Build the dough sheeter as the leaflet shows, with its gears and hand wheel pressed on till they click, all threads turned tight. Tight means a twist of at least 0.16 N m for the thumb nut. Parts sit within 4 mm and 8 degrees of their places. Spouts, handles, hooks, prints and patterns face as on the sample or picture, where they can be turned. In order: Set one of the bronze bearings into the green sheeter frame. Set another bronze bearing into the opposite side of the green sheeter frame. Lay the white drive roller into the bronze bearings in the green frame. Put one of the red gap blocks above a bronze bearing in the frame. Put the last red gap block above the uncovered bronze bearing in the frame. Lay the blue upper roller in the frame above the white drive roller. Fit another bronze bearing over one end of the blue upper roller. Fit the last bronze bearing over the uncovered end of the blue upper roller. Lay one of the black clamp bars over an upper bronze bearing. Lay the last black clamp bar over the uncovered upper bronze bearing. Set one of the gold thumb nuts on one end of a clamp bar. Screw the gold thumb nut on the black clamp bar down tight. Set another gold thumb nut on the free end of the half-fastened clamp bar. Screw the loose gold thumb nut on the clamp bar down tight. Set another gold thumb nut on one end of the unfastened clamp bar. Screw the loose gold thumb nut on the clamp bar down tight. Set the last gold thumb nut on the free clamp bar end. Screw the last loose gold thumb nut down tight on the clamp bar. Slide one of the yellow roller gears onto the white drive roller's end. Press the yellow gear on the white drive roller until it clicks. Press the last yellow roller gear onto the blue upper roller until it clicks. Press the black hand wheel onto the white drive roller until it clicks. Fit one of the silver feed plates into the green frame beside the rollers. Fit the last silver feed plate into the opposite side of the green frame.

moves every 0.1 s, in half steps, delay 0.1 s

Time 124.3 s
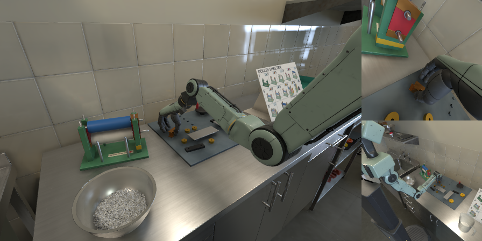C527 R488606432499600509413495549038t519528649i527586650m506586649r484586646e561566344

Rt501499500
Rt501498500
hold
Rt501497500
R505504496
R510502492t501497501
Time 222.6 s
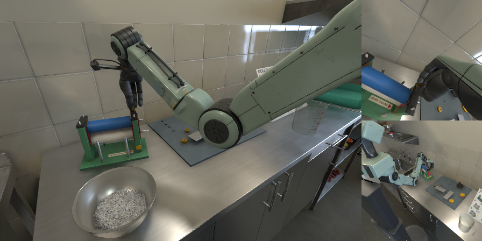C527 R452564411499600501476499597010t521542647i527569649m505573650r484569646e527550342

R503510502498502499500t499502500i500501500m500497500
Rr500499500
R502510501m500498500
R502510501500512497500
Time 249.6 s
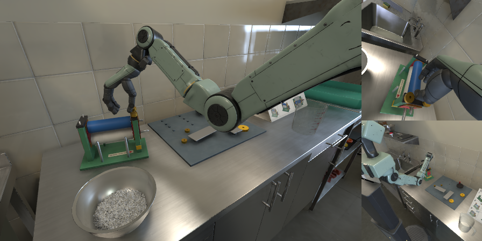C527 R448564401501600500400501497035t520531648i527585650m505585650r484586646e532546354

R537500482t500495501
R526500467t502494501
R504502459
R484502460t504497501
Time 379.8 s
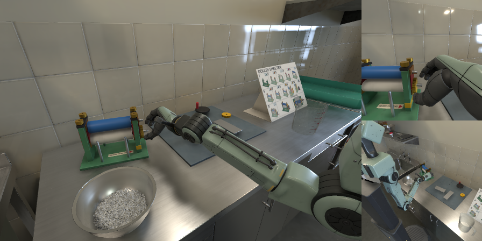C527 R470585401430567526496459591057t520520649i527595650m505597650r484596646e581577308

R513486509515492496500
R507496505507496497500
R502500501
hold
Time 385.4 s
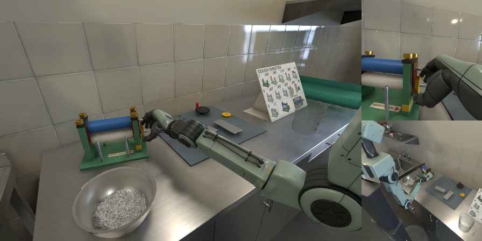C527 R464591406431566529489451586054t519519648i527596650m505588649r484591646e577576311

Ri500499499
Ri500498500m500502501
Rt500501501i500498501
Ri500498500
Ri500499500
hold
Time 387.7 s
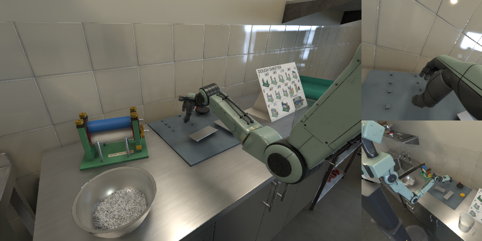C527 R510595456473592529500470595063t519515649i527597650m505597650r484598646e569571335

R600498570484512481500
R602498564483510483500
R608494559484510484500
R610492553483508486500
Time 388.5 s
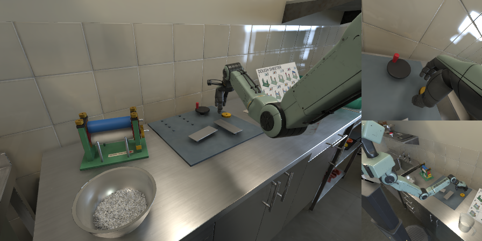C527 R557596480497600505509495599063t519515649i527597650m505597650r484598646e574558362

R546516511493502495500
R527510504495502497500
R512504501
hold
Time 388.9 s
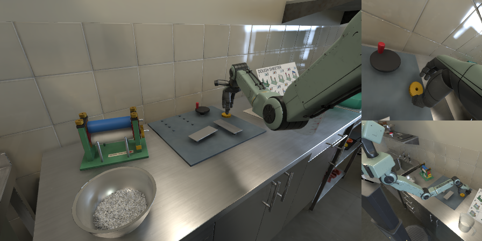C527 R566599482500600499511501599063t519515649i527597650m505597650r484598646e578555367

hold
hold
R498508499
R500516497
R500526497
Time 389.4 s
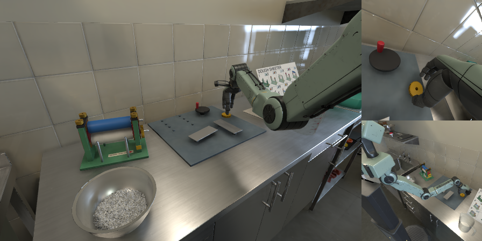C527 R566600482500600500511500599063t519515649i527597650m505597650r484598646e578555367

R501530498
R500526500
R500518500
hold
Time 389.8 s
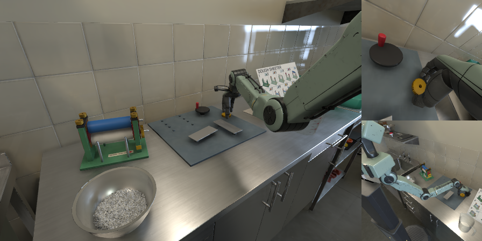C527 R566606482500600500511500599063t519515649i527597650m505597650r484598646e578556366

hold
Rt500502500i500498500m500498500r500498500
Rt500506500i500495500m500495500r500495500
Rt500509500i500491500m500491500r500491500
Rt500511500i500490500m500489500r500490500
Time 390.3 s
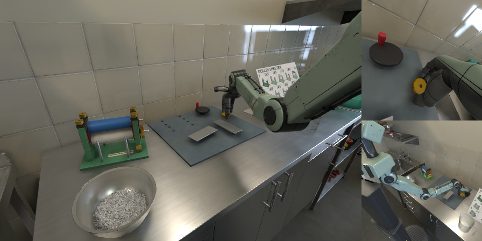C527 R566606482500600500511500599057t519518649i527594650m505594650r484595646e578556366

Rt500511500i500489500m500489500r500489500
Rt501514497i500492499m500497499r500495500
Rt503530492i500486496m500494497
R500502500t504541486i499479494m500491496
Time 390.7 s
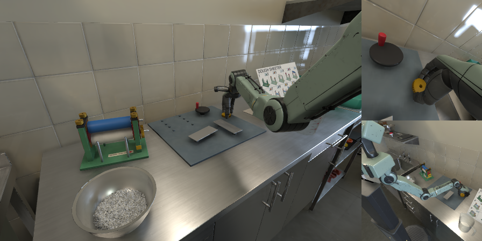C527 R566606481500600500511500599044t519524649i527587650m505587650r484584646e578556366

Rt504538487m501489496
Rt503539487i499474493m501485496r500497500
hold
hold
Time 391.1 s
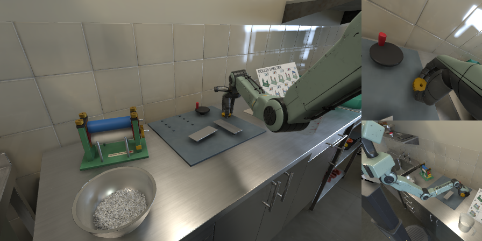C527 R566606481500600500511500599042t520528648i527588650m505588650r484583646e578556366

Rt503537487
R500500500t503535489i499476494m501486496
R500492500t502533489i499477494m501487496
R500482500t502532490
R497464500i499478494
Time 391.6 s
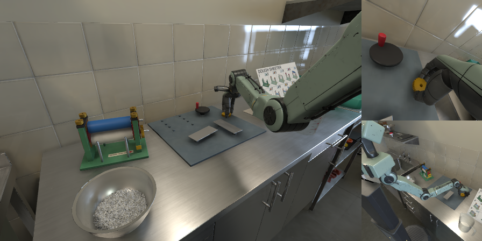C527 R566605481500600500511500599042t520527649i527588650m505588650r484581646e578556366

R490450498500498503500
R465444490500494510500
R439446482500488517500
R416456473498484523500
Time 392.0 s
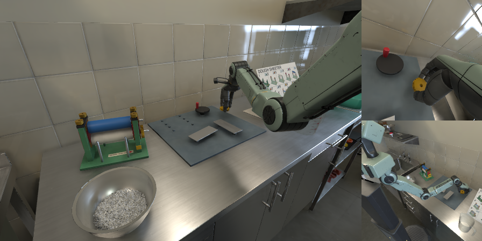C527 R561594480495600500508500600042t520527649i527588650m505588650r484581646e578556366

R402472465499480526500
R397494459499478529500
R395510455500478532500
R398518450499480533500
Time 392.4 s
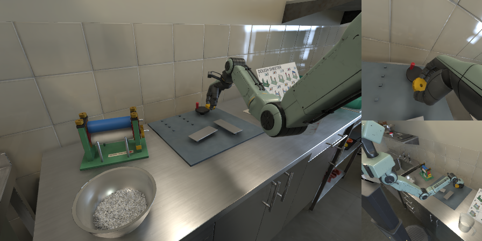C527 R538590472475597498492500600042t520527649i527588650m505588650r484581646e575558363

R399518446497480535500
R401514443497482535500
R404510438496482537500
R408506433495484538500t501532491i500478495
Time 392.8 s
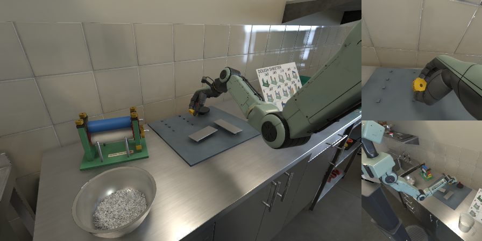C527 R515593460453588491478498598042t520527649i527588650m505588650r484581646e573562355

R410502430494486540500
R414496425493488541500
R419490421491488545500
R424484417488490548500t503531491i498480495m501488497
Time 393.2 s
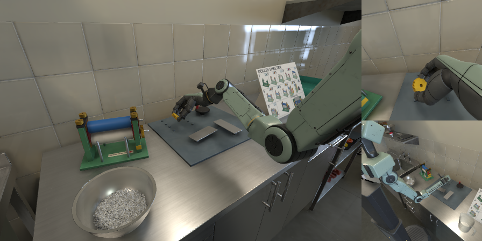C527 R495591443431570481469494595042t518526649i528587650m505588650r484581646e573567346

R432480416487494550500
R441476414483496552500t503530491i499481495
R451472414479498554500t503531491i499480495
R465472421475502553500
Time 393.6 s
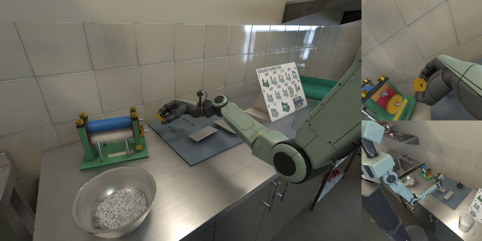C527 R480585424412538472467492594042t518526649i528587650m505588650r484581646e574571335

R475476431473504549500
R476484447477504536500
R472492463484504523500
R473496479491502513500
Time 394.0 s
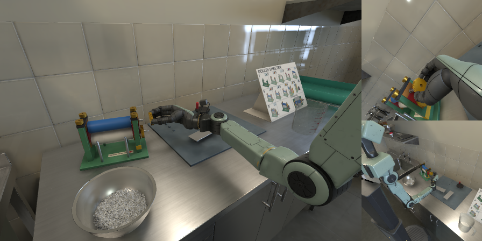C527 R473578411404505471471498596042t518526649i527587650m505588650r484581646e576575323

R478500489t504532491
R488502496499500502500
hold
hold
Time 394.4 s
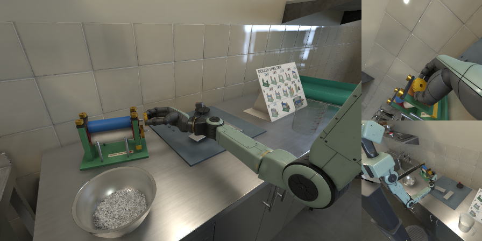C527 R469578409404500471471500596042t519526649i527587650m505588650r484581646e576575322

hold
R500498497501502498500
R498498496501504498500
R493498493
R487500494
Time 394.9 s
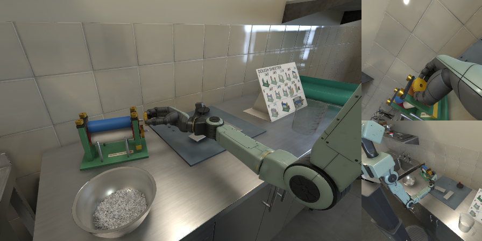C527 R469578408404501473473500596042t519526649i527587650m505588650r484581646e576575321

R486500495
R490500498
R494500498
hold
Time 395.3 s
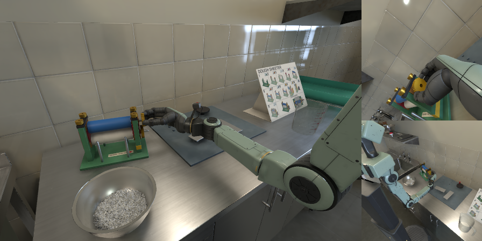C527 R466578407404501473473500596042t519526649i527587650m505588650r484581646e575575321

hold
hold
R496500499
R490500498
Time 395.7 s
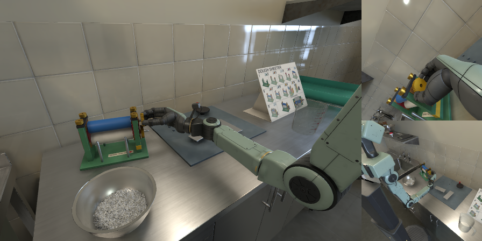C527 R466578407404501473473500596042t519526649i527587650m505588650r484581646e575575321

R486500495
R486500495
R485498494t504531491r500496499
R482498495
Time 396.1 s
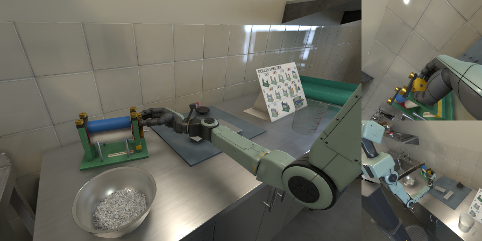C527 R464578406404501473473500596042t519526649i527587650m505588650r484581646e574575321

R477498494500500500500
R476500493t505533490i499479495m500488496
R475500490t504536489m500489497
R475500490t504538488i500478495m500488497
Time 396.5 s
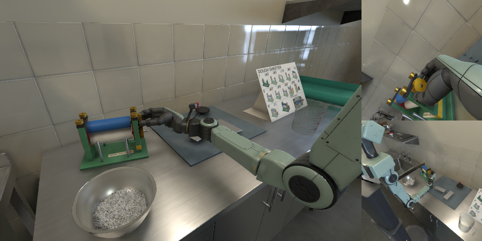C527 R463578407403501474474500597042t519526648i527586650m505587649r484580645e574575321

R475500490t505539487i500478494m501488497r500497499
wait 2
R481500492
R489500495t505538488
R497500498
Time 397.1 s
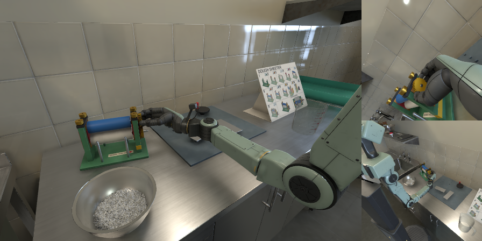C527 R463578406403501474474499597041t519526648i528586650m505587650r484580644e574575321

R504500498t504536489i499479495m501488497
R510500500
R513498502t504535490i499480495m501489497
R512498504t504533490
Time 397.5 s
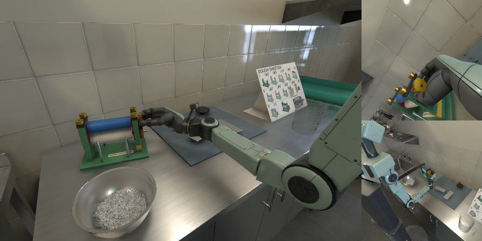C527 R464578407404501473473499596042t519526648i528587650m505588650r484580645e575575321

R510500503498502499500t504532491i499480495
Rt504531491i499481495
Rt503530492
Rt503529492i499482495m501489496
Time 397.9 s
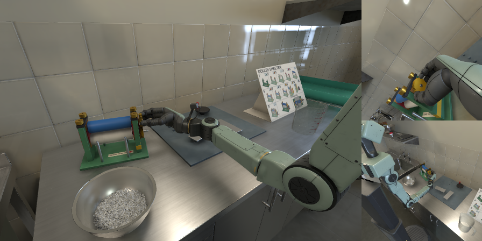C527 R464578407404501474474500596042t519526648i528587650m505588650r484580645e575575321

hold
R510498502
R504498501
R497500498500500500500t504531491i499481495
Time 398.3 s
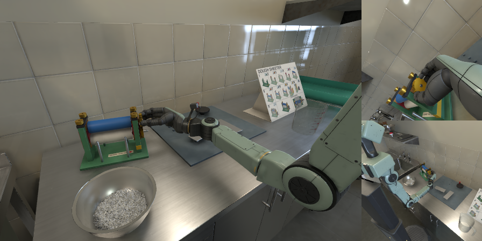C527 R464578407404501474474500596042t519526648i528587650m505588650r484580645e575575321

R495500497t504533490i499480495
hold
R500500500t504534490i499479495m500488497
R503500500t503526493i499484496m500491497r500498500
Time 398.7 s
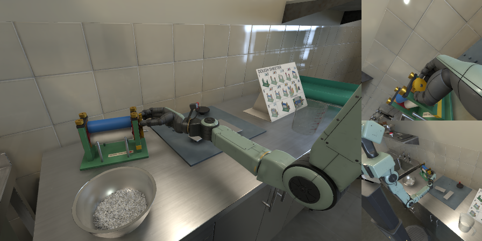C527 R464578407404501474474499596042t519526648i528587650m505588650r484580645e575575321

Rt501509498i500494499m500497499r500499500
Rt500499500i500501500m501500500r500501500
R502500501m501501500
Rt500499500r500501500
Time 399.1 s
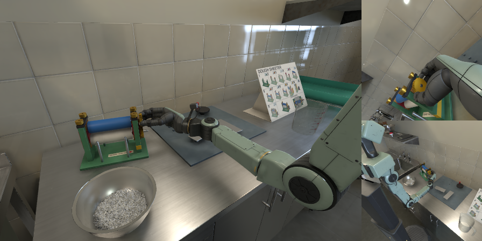C527 R464578407404501474474500596045t518524648i528589650m505589650r484580645e575575321

Ri500501500m500501500r500502500
Rt500498500i500503500m500503500r500503500
Rt501493500i500507500m500507500r500509500
Rt501492500i500507500r500512500
Rt501495500i499503500m500503500r500511500
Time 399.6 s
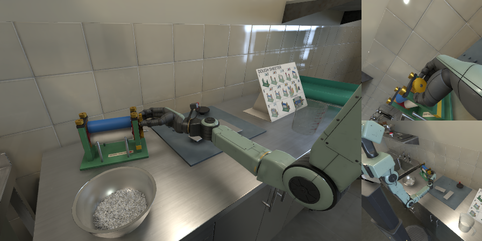C527 R464578407404501474474500596052t519522648i528592650m505593650r484584645e575575321

Rt500499500m500499500
hold
Ri500499500
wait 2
R509498501
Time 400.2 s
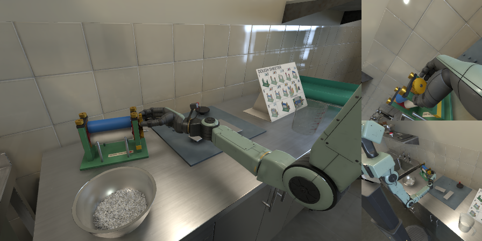C527 R464578407404501474474500596058t519517648i527595650m505595650r484595645e575575321

R521498505
R539500510
R555500509t500499501i500502500m500502500r500502501
R571502493501500498500t500495501i500505500m500505500r500505501
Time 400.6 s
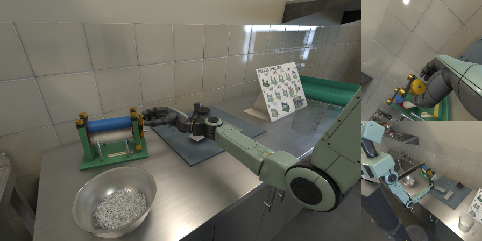C527 R469578408404502474474500596058t519517648i527595650m505595650r484595645e576575320

R582504474506498495500t500492500i500508500m500509500r500508500
R583508458512496486500t500490500i500510500m500510500r500510500
R574508457519494479500t500489500i500511500m500511500r500511500
R545512492526490470500t500488500i500511500m500511500r500511500
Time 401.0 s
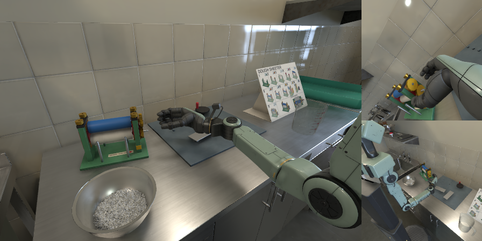C527 R486579403404508473473497596074t519510649i527603650m505603650r484603645e583577310

R515516535533488460500t500489500i500510500m500510500r500510500
R504518567534488455500
R510518583532488454500
R522512587532490451500
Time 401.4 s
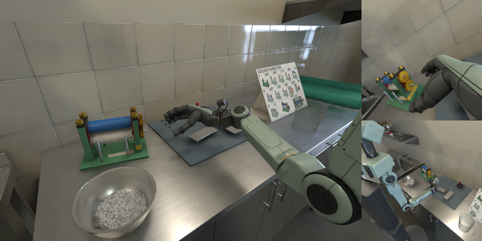C527 R493584408413540472463484592100t519496649i527616650m505615650r484616646e582576316

R534506590528494449500
R547498594527498448500
R554494597524500448500
R561490597520500451500
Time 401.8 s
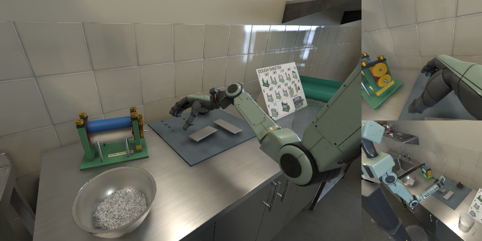C527 R501587428436574480452481585102t519495649i527616650m505616650r484617646e577572335

R565484592517502455500
R565482592514506459500
R564482594512508462500
R557484599510508465500
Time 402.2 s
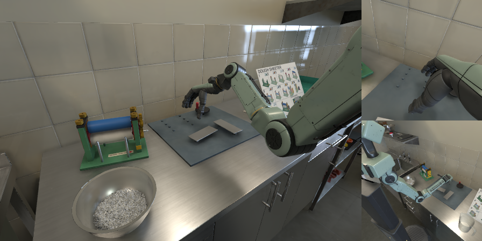C527 R517585450465593491448488584102t519495649i527616650m505616650r484617646e575564352

R550488603509508467500
R540496604506508470500
R530504600504506476500
R519510587505504482500
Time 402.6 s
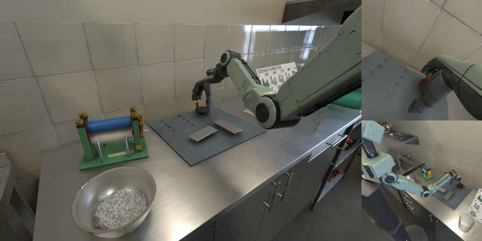C527 R529583473489599497451497587102t519495649i527616650m505616650r484617646e572552370

R508512569505502486500
R499512546
R496510527504500498500
R498508510504500498500
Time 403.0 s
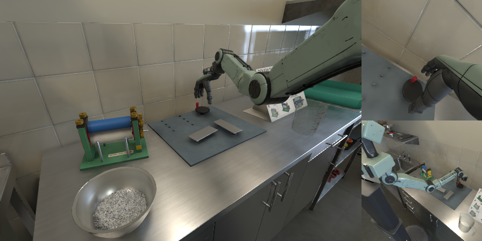C527 R533585489499600498452501588102t519495649i527616650m505616650r484617646e570540382

hold
hold
hold
hold
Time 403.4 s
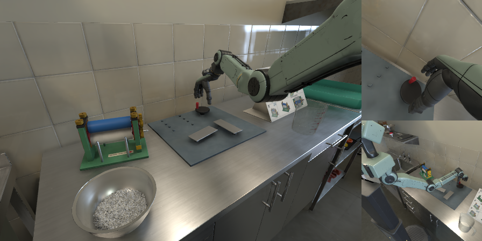C527 R533586490500600500452500588102t519495649i527616650m505616650r484617646e569539382

R497500500
R497500500
hold
hold
R500510500
